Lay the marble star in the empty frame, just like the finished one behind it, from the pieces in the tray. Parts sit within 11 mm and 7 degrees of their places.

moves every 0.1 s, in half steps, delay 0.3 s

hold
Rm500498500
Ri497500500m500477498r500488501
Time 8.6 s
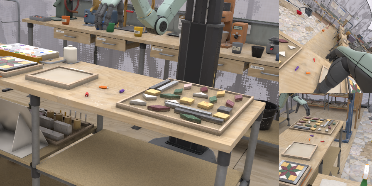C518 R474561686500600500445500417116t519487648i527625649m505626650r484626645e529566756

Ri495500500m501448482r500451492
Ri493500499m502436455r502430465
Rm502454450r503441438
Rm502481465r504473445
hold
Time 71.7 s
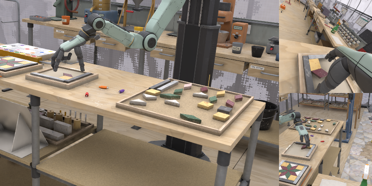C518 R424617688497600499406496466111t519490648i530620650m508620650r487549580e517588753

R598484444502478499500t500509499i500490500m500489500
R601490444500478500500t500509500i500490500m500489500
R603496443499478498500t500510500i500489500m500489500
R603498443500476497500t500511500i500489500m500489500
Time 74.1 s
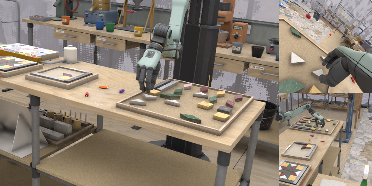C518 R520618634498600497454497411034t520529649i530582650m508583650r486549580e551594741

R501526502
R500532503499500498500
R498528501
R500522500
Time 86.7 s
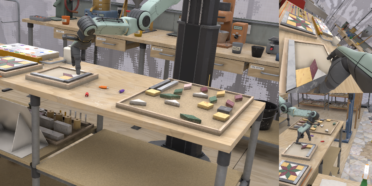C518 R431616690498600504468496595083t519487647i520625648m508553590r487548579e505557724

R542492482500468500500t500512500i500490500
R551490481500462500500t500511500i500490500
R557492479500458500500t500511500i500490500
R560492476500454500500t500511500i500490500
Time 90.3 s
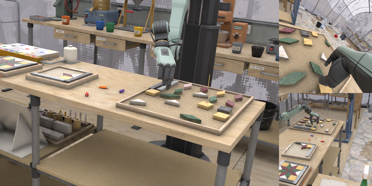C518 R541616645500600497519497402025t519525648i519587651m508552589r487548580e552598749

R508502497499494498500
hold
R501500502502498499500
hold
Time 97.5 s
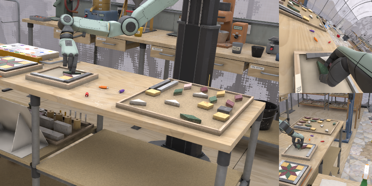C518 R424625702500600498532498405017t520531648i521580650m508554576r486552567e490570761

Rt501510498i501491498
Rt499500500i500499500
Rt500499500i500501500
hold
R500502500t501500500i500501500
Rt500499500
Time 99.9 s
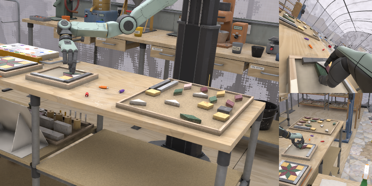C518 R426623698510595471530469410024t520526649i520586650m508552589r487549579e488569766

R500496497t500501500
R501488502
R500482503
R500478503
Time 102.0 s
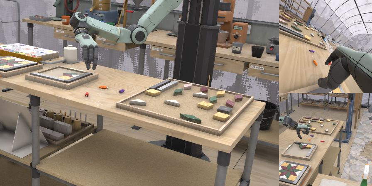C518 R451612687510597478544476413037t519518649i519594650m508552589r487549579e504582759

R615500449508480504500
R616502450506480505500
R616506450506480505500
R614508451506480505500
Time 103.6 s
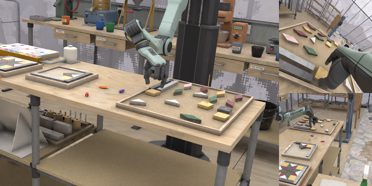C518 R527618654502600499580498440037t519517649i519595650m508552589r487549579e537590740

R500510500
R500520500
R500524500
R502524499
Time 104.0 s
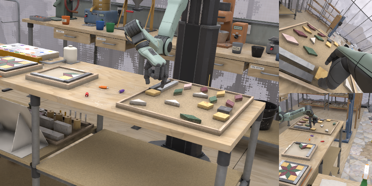C518 R528618654502600499580498440037t519517649i519595650m508552589r487549579e537590740

R505520496
R506512495
R503510498
R500510500
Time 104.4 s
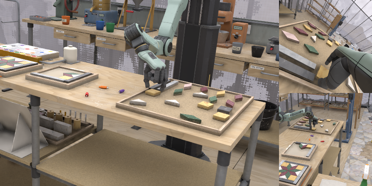C518 R528622654502600499580498440037t519517649i519595650m508552589r487549579e538591741

R497508502
R497508502
R497506502
hold
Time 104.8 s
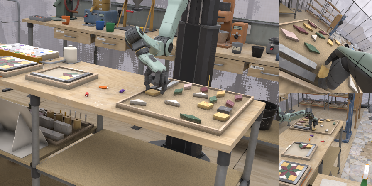C518 R529625653502600499580498440038t519517649i519595650m508552589r487549579e538591741

hold
hold
Rt500505500i500496500
Rt500508500i500493500
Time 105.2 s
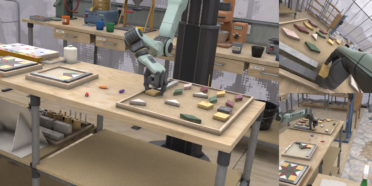C518 R528626653502600499580498440038t519517649i519595650m508552589r487549579e538592741

Rt500511500i500490500
Rt501502500i501498500
Rt501507499i501493499m500500498r500500498
Rt501514497i502485497m500500496r500500496
Rt501518496i502481496
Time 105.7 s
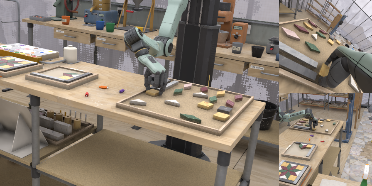C518 R528626653502600499580498440030t519523649i520590650m508552589r487549579e538592742

Rm500500496r500500497
Rt501520496i503479496m500500496r500500497
Rm500500496r500500497
Rm500500496r500501497
Rt501521496m500500496r500501497
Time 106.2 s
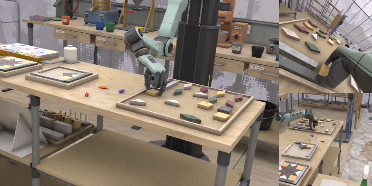C518 R528626653502600499580498440027t520524648i519588650m508553584r487549575e538592742

R500486500
R500462500m500501497r500501497
R489450506500508500500
R471456518500526500500
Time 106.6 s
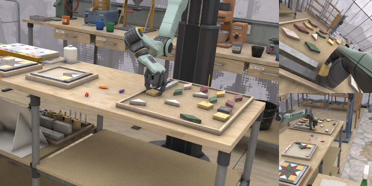C518 R528626653502600499580498440027t519524648i520588650m508553579r487550571e538592742

R454468526500540500500m500501499r500501498
R445476530500546500500
R443482531500548500500
R442488530500548500500
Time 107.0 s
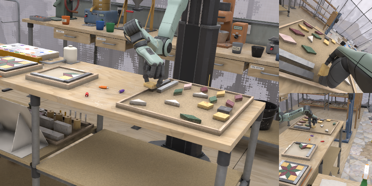C518 R524617656502600498571498430028t519524649i520588650m508554577r487550568e537592742

R442490530500548500500
R442490530501550502500
R443494531501550502500
R444494529500550500500
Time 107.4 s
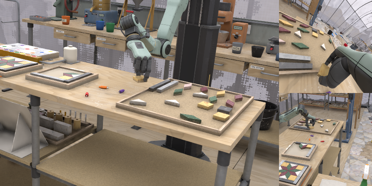C518 R511613662501600498541497409028t519524649i520588650m508554576r486551567e537596751

R445496530500548500500
R443498531501548502500
R442500530501550502500
R442500530501550502500
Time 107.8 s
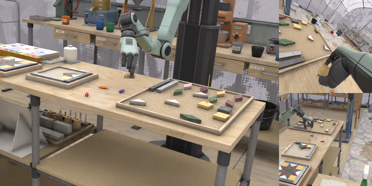C518 R498612669501600497504497400028t519524649i520588650m508554576r486551567e538599757

R444500529501548502500
R445500530501548502500
R442500530501548502500
R442498530501548502500
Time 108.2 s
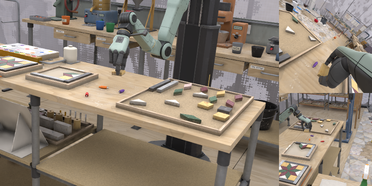C518 R485612676500600498466498406028t519524649i520588650m508554576r486551567e539600762

R444498529501550502500
R444500529501550502500
R444500529501548502500
R442500530501550502500
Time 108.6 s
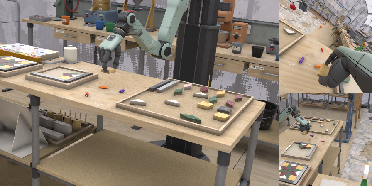C518 R472612683500600498434498425028t519524649i520588650m508554576r486551567e539601763

R442502530501550502500
R444504529501548502500
R444508529501548502500
R444510529501550502500
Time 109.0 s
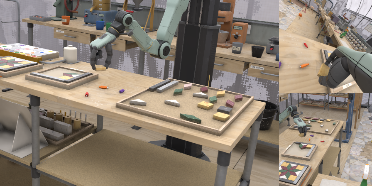C518 R459612690499600498410498456028t519524649i520588650m508554576r486551567e537600762

R443510527503550500500
R444514529503548500500
R445514527501546502500
R451514525501542502500
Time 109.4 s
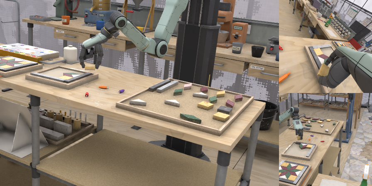C518 R448613696498600498401498487028t519524649i520588650m508554576r486551567e533597758

R459512522501536502500
R465512517501532502500t503520496
R473510514503524500500
R480506510502516499500
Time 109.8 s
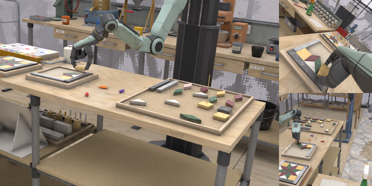C518 R435617702498600500403498526028t519524649i520588650m508554576r486551567e526593754

R488502507500510500500
R495500504
R498500501501502502500
hold
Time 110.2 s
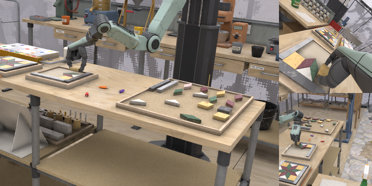C518 R429619705498600501409498542028t520524649i520588650m508554576r486551567e521589751

hold
R501508502500498500500
R501518502500494500500
R501522502
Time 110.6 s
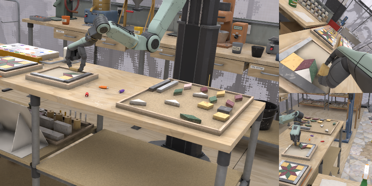C518 R429619706497600501410497543028t520524649i520588650m508554576r486551567e521589750

R501520502
R500516500
R499510498t501521496
R500504497
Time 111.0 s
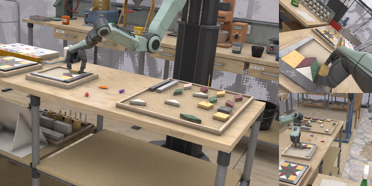C518 R429623706498600501409497541028t520524649i520588650m508554576r486551567e522590752

R500500497
R500500500
hold
hold
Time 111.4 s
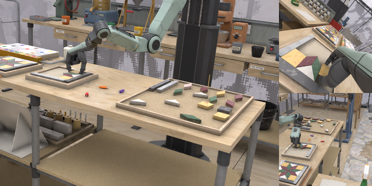C518 R429625706497600501409497541028t520524649i520588650m508554576r486551567e522590752

hold
R500502500t500510498i501489498
Rt500499500i500499500
Ri500501500
hold
Rt500499500i500501500
hold
Rt500496500i500504500
hold
Ri500502500m500499502r500499502
Rt500499500m500499506r500498506
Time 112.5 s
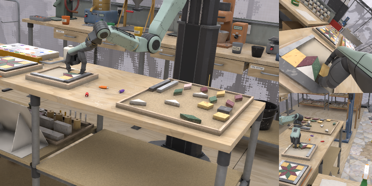C518 R429625706497600501409497541032t520522649i519591650m508554576r486551567e522590752

R501496502496500495500m500499507r500499506
R499492506493500488500m500499506r500499505
R497490510492500481500m500499504r500499504
R499492511490500477500m500500504r500499504
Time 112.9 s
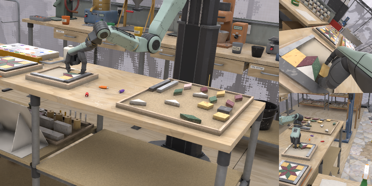C518 R429625706497600501409497541036t520519649i519594650m508554577r487551568e522590752

R502492509490500477500t500501500m500500504r500499504
R507492502492500483500r500500503
R518496496497500490500m500500502r500500502
R525498490499500496500i500499500
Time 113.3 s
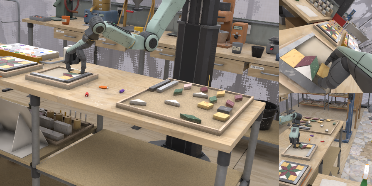C518 R429624707510599495409511540036t520519649i519594650m508552585r487549576e517588753

R524500489r500500501
R518500491i500498500
R511500494
R506500498
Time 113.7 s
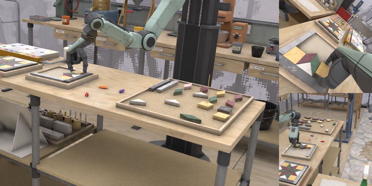C518 R433623706519598491411521540035t520519649i519594650m508552589r487548579e516588753

R502496499
R498490501i500498499
R497482502
R498476501i500499500
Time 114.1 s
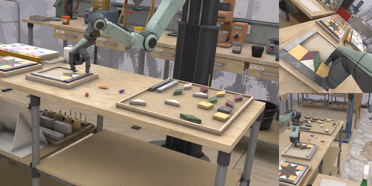C518 R435623705519598492411520540035t520519649i519593650m508553589r487548579e518588752

R500476500i500501500m500500501
R500482500
R500488500i500501500
R500492500
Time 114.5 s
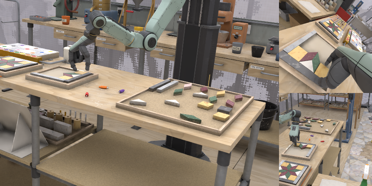C518 R435619705519598491411521540034t520519649i519592649m508553589r487548579e517588752

hold
hold
hold
R519496488500490500500t500503500i500497500
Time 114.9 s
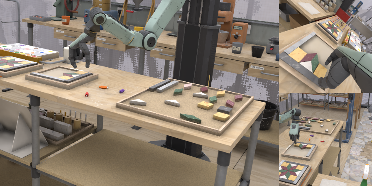C518 R435616705519598492411521540034t520519649i519593650m508552590r487548579e516587751

R539492475500480500500t500505500i500495500
R559490464501470502500
R574488458500460503500t500501500i500499500
R584488452500454503500t500507499i501493499m500500498r500500499
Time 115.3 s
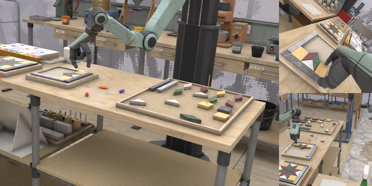C518 R438615703519598492409521535032t520521649i519591650m508553590r487548579e517587751

R590492450500452503500t500502500i500498500m499500500r500500501
R591494451500452503500t500505499i501495499m500500499r500500499
R591494454500452503500t499498501i499502501m500500501r500500501
R591496454500452503500
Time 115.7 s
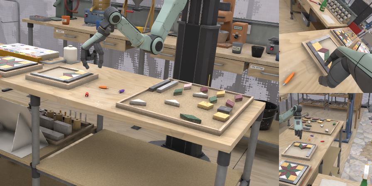C518 R455613694518598499402518505024t520526648i520586649m508552589r487548579e526592751

R592498456498450501500
R592498456498450501500t500499500
R592498456498452501500
R592500459497452500500
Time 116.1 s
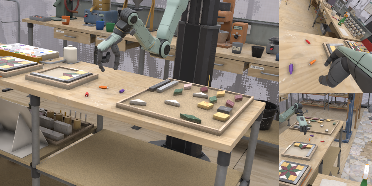C518 R475612684514599505406515469026t519525649i519587650m508552589r487548580e536596753

R592500461497452500500
R593500463497452500500
R594500465497450500500
R594502467497450500500
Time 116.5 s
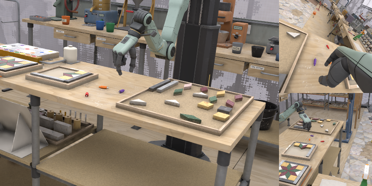C518 R495612675509599509424513436026t519525649i519588650m508552589r487548580e544599755

R593500470496452501500
R595500472494452499500
R597500475496450498500
R597500478497450500500
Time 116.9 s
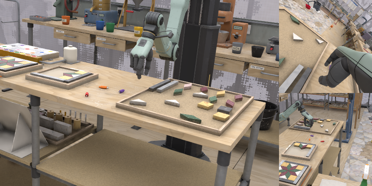C518 R516612667504599510453510412026t519525649i519588650m508552589r487548580e550600756

R595500479496452498500
R596500481498452497500
R597500485498452497500
R597500488496452498500
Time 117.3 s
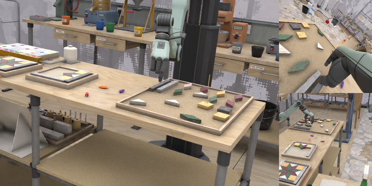C518 R535612662500600508484508402026t519525649i519588650m508552589r487548580e554601756

R597502488496452498500
R598502489496450495500
R598500492496450495500
R598502492498452497500
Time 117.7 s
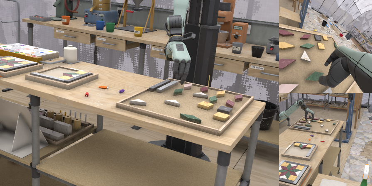C518 R559612659497600505526506404026t519525649i519588650m508552589r487548580e558601754

R599502494499452496500
R599504494499452496500
R599506494498452494500
R600508495498452494500
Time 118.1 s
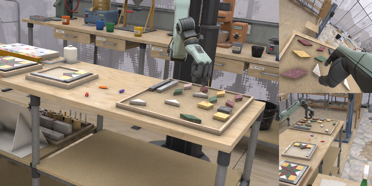C518 R578612657497600502556503417026t519525649i519588650m508552589r487548580e562600750

R599510497499452496500
R592512497499456496500
R580512498499462496500
R568512500499468496500
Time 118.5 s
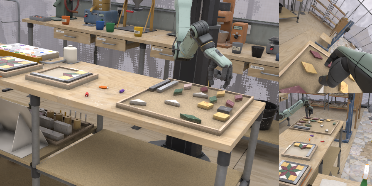C518 R604614656499600500585501448026t519525649i519588650m508552589r487548580e567597744

R556510500499472496500
R541508501500480497500
R528506501500488497500
R516504501499494498500
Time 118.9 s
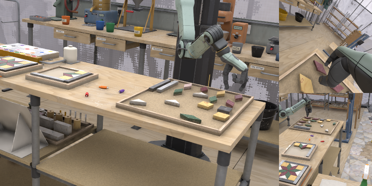C518 R621616656501600500596499474026t519525649i519588650m508552589r487548580e573593738

R507502499499496498500
hold
hold
hold
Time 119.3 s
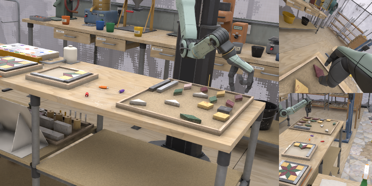C518 R626618656502600499598498483026t519525649i519588650m508552589r487548580e576591735

hold
R498512501
R498526501
R500532500
R500530500
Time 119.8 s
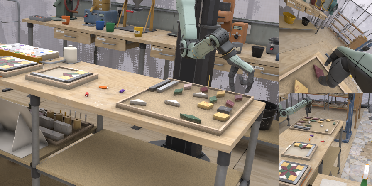C518 R627618656503600499599497483026t519525649i519588650m508552589r487548580e576591735

R501524502
R498514501
R498508501
R500504500
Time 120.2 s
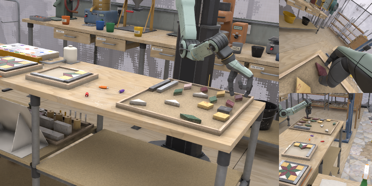C518 R626624656503600500599497483026t519525649i519588650m508552589r487548580e576592736

hold
hold
hold
Rt500505500i500495500
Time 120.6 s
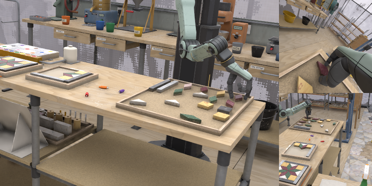C518 R626626656503600500599497483026t519525649i519588650m508552589r487548580e576592737

Rt500508500i501492500
hold
Rt500501500i501493500
Rt501504499i501494499r500500499
Rt501512497i502487497m500500497r500500497
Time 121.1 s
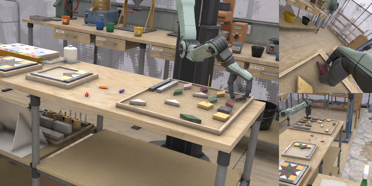C518 R626626656503600499599497483019t519530649i520582650m508552589r487548580e576592737

Rt502521494i503482494m500500496r500500496
Rt502522494i503481494r500500496
Rt502523494i503479494m500500496r500500496
Rt502522494m500500496r500500497
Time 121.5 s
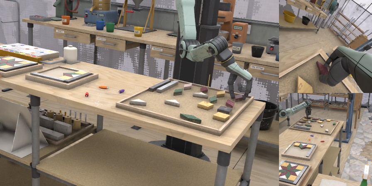C518 R626626656503600499599497483017t519530649i521580650m508552588r487548578e576592737

Rm500500496r500500497
Rm500500496r500501497
R500484500
R498458501m500500496r500501497
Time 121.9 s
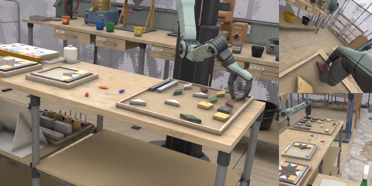C518 R626626656503600499599497483016t519531649i521580650m508553583r487549573e576592737

R473446498500510500500
R429450497500530500500m500501497r500501497
R394462501503546500500
R378472504502554499500
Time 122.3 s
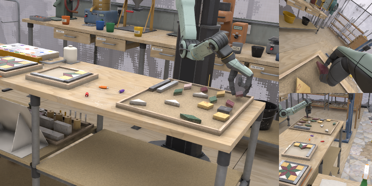C518 R626620656503600499598497482016t519532649i521580650m508553578r487550570e576592736

R374484504500556500500
R374492507501558502500
R375496509501558502500
R378496509501558502500
